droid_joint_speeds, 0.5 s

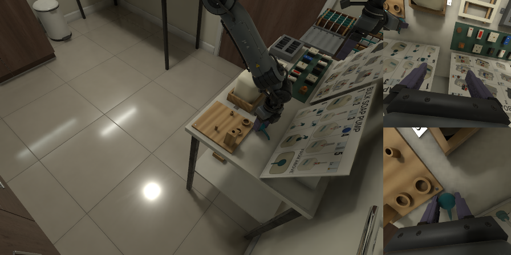R joints 6 4 -16 46 -8 -51 48, 360 -196 806, 0 0 -100, 43 90 0, 38. L joints 9 -4 -22 89 -2 -99 24, 458 73 1091, 0 0 -100, 0 100 0, 94. Torso joints 756. Base. Camera 422 -800 1505, -32 47 -82, 78 63 6

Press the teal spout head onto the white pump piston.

[-0.06, 0.02, 0.01, 0.15, -0.02, -0.09, 0.01, 0.68, 0.00, 0.00, 0.00, 0.00, 0.00, 0.00, 0.00, 0.00, 0.000, 0.000, 0.000, 0.000]
